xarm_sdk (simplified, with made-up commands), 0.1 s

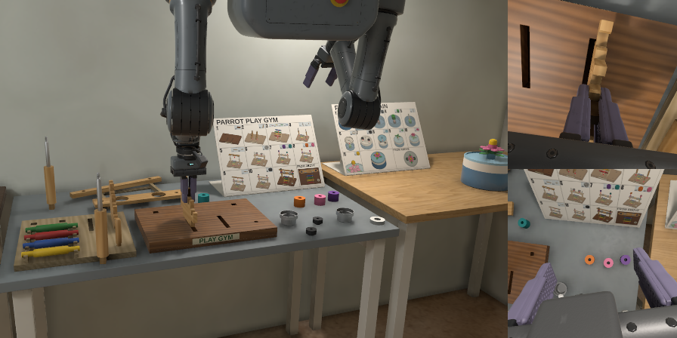R 408 -257 435, 47 17 -87, 34 -94 0, 94. L 243 216 120, 0 0 -100, -5 100 0, 12. Base. Camera -1145 481 615, 91 -30 -28, -31 -95 3
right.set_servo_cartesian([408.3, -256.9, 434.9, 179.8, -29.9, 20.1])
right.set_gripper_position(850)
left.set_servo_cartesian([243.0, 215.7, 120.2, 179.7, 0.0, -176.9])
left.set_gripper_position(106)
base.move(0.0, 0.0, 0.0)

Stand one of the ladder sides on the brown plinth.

right.set_servo_cartesian([408.5, -256.7, 434.9, 179.8, -30.0, 20.1])
left.set_servo_cartesian([242.1, 209.9, 114.8, 179.9, 0.1, -176.8])
left.set_gripper_position(0)
base.move(-0.1, -0.1, 0.0)
